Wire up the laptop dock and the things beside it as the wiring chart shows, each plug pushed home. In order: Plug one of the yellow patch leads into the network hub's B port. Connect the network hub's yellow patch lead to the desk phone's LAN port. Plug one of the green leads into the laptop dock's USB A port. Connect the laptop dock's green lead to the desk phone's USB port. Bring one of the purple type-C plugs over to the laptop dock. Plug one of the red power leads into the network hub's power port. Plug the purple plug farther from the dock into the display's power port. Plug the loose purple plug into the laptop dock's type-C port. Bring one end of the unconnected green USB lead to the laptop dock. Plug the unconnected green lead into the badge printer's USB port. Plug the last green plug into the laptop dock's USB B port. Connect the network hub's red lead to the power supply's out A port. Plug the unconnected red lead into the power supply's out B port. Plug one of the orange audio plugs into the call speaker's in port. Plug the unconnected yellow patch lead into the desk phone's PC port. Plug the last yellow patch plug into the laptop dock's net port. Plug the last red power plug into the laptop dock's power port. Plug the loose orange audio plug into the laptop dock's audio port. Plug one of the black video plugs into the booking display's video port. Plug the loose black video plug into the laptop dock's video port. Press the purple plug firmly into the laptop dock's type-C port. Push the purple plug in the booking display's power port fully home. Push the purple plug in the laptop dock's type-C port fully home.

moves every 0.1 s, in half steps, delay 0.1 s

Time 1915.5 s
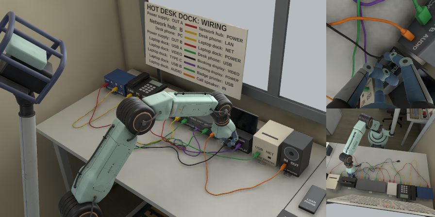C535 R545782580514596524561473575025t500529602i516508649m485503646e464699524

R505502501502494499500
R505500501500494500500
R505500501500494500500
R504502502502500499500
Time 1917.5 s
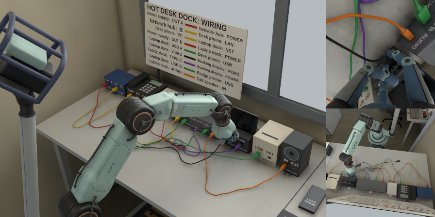C535 R546782580515595526560471575033t500528602i524512651m493518645e464699523

R497500502500508500500
R500500500500500500500i489501497m509499496
R502500499500494500500m509498496
R503500498500492500500
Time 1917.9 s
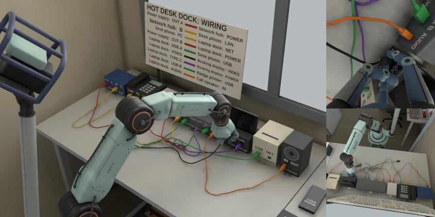C535 R546782581515596525562471573034t500529602i523511651m492519645e464698523

R503500498500494500500i489502497
Rm509497496
hold
R499500503
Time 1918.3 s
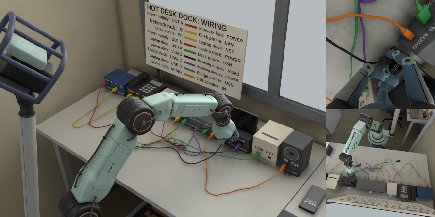C535 R546782580515596526559471575034t500529602i523512651m492519645e464699523

hold
hold
hold
hold
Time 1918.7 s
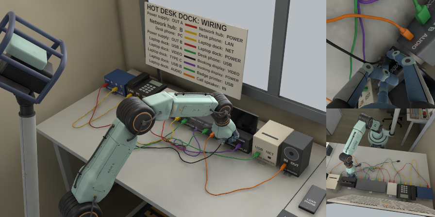C535 R546782581515596526559471575033t500528602i523512651m492518645e464699523

hold
hold
hold
hold
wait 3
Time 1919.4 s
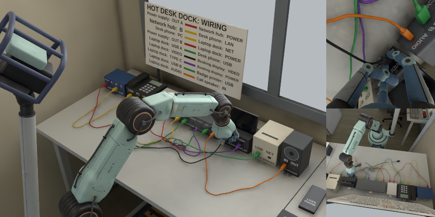C535 R546782581515596526559471575033t500528602i523512651m492518645e464699523

hold
hold
hold
hold
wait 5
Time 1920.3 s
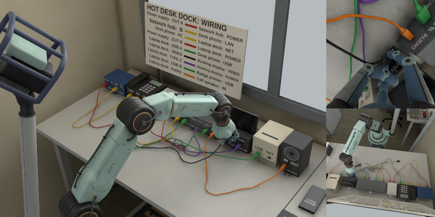C535 R546782581515596526559471575034t500529602i523512651m492518645e464699523

hold
hold
hold
hold
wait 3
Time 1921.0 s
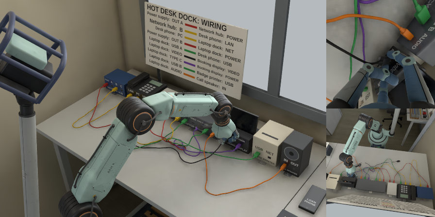C535 R546782581515596526559471575034t500528602i523513651m492518645e464699523

hold
hold
hold
hold
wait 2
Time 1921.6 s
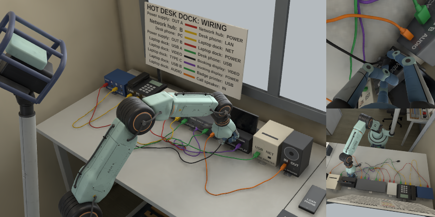C535 R546782581515596526559471575034t500528602i523513651m492518645e464699523

hold
hold
hold
hold
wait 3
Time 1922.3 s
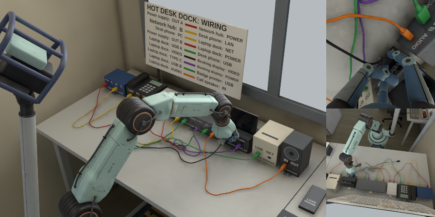C535 R546782581515596526559471575034t500528602i523513651m492518645e464699523

hold
hold
hold
hold
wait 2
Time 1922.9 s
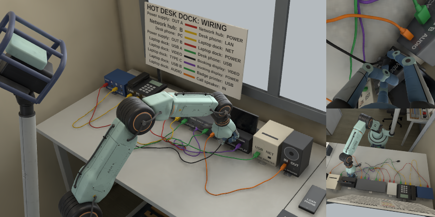C535 R546782581515596526559471575034t500529602i523513651m492518645e464699523

hold
hold
hold
hold
hold
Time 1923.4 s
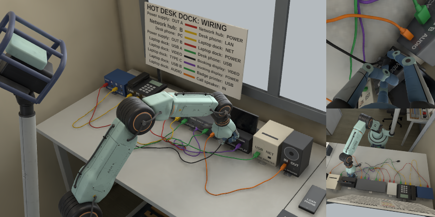C535 R546782581515596526559471575034t500529602i523513651m492518645e464699523

hold
hold
hold
hold
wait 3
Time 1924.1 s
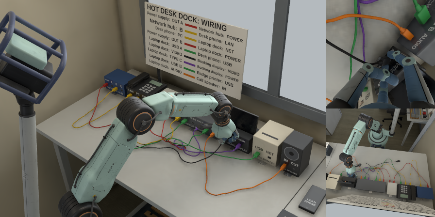C535 R546782581515596526559471575034t500529602i524513651m492518645e464699523

hold
hold
hold
hold
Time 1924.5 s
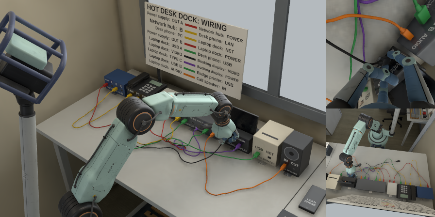C535 R546782581515596526559471575034t500528602i524513651m492518645e464699523

hold
hold
hold
hold
hold
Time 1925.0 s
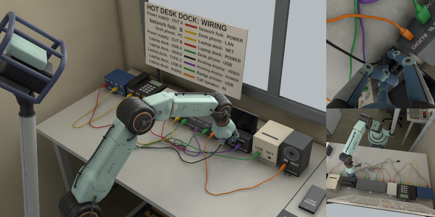C535 R546782581515596526559471575034t500528602i524513651m492518645e464699523

hold
hold
hold
hold
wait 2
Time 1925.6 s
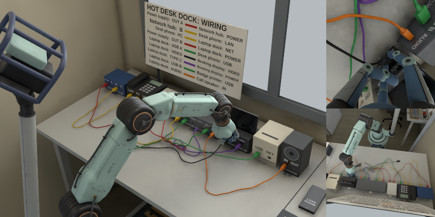C535 R546782581515596526559471575034t500529602i524513651m492518645e464699523

hold
hold
hold
hold
hold
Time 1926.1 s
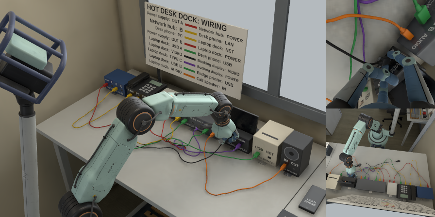C535 R546782581515596526559471575034t500529602i524513651m492518645e464699523

hold
hold
hold
hold
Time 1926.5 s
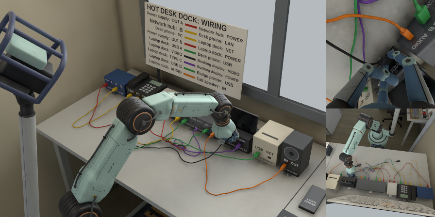C535 R546782581515596526559471575034t500528602i524513651m492518645e464699523

hold
hold
hold
hold
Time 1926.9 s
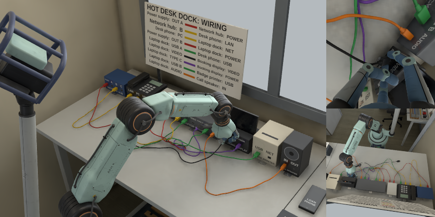C535 R546782581515596526559471575034t500529602i524513651m492518645e464699523

hold
hold
hold
hold
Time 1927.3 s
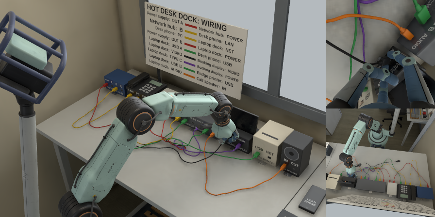C535 R546782581515596526559471575034t500528602i524513651m492518645e464699523

hold
hold
hold
hold
hold
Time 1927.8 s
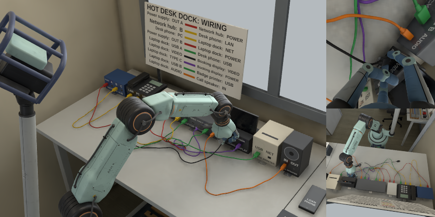C535 R546782581515596526559471575034t500529602i524513651m492518645e464699523

hold
hold
hold
hold
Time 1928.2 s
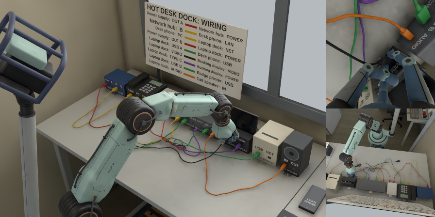C535 R546782581515596526559471575034t500529602i524513651m492518645e464699523

hold
hold
hold
hold
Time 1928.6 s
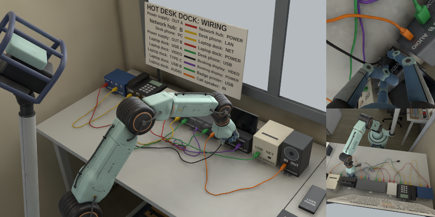C535 R546782581515596526559471575034t500528602i524513651m492518645e464699523

hold
hold
hold
hold
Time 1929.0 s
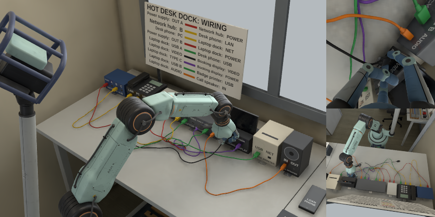C535 R546782581515596526559471575034t500529602i524513651m492518645e464699523

hold
hold
hold
hold
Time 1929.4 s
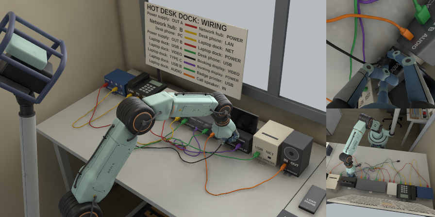C535 R546782581515596526559471575034t500528602i524513651m492518645e464699523

hold
hold
hold
hold
hold
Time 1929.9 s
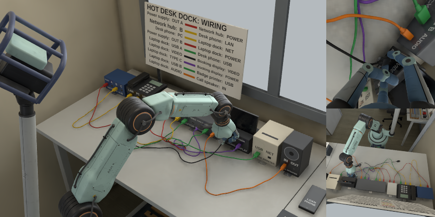C535 R546782581515596526559471575034t500529602i524513651m492518645e464699523

hold
hold
R494498494
R488496488
R486494485
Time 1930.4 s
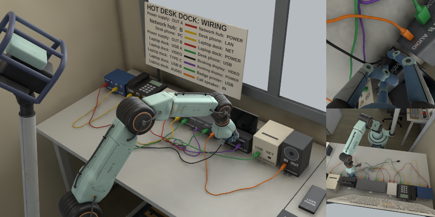C535 R546782580514596526559471575034t500529602i524513651m492518645e464698523

R487496482
R488496479500502500500
R487494478499504498500
R488494475499506498500
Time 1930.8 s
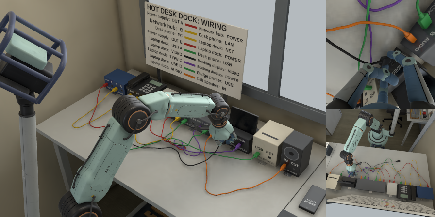C535 R543781576515595526560470575034t500528602i524513651m492518645e461695521

R490496471498508497500
R492498470498508497500
R491498468498510497500
R490500467498512497500
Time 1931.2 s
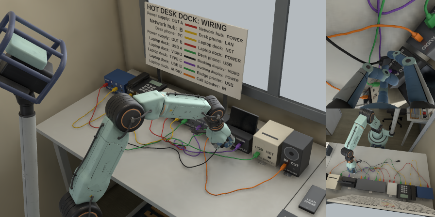C535 R540780570519595524563470572034t500529602i524513651m492518645e456691518

R492500466500512496500
R492500466501512497500
R490504467501510497500
R491506468501510497500
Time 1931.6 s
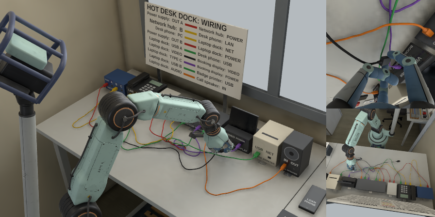C535 R538780562523595522568468566034t500529602i524513651m492518645e451687515

R491508468502510499500
R490510471502510499500
R490514476500510500500
R492516479500508500500
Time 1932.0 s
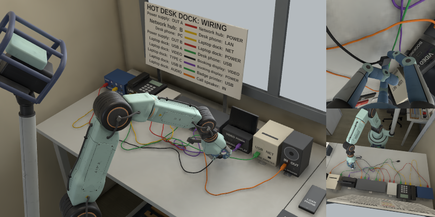C535 R536782556526594522573466560034t500529602i524513651m492518645e448685512

R493518481500508500500
R495520484500508500500
R496520489500506500500
R497520490500506500500
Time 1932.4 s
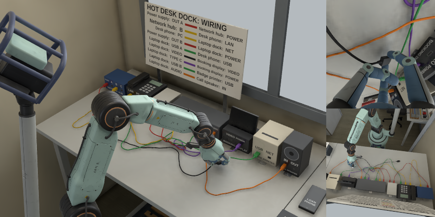C535 R535786551528594520576466555034t500529602i524513651m492518645e447684511

R498516492
R498508497500502500500
hold
hold
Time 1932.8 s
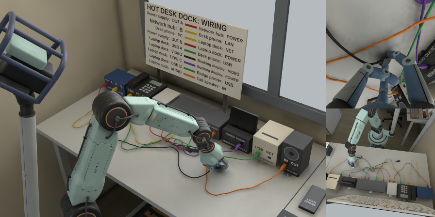C535 R534789550528594519578466553034t500528602i524513651m492518645e448684511

hold
hold
Ri501501496m488507499
Ri505504497m489506498
Ri507505496m489506497
